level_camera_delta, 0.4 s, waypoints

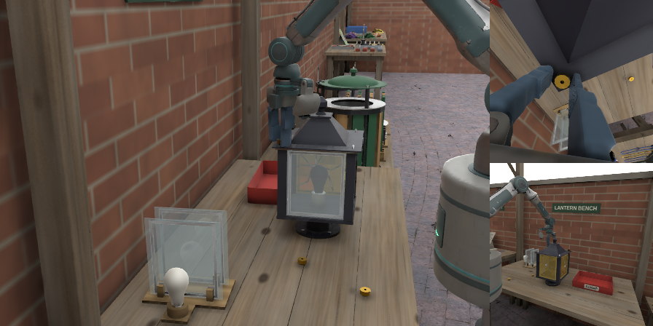R 107 379 1460, -1 100 0, 56 1 -83, 32. Base. Camera 684, 0 29 96, 100 1 0

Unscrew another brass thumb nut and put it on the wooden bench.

R486500498499612500500 B500500500
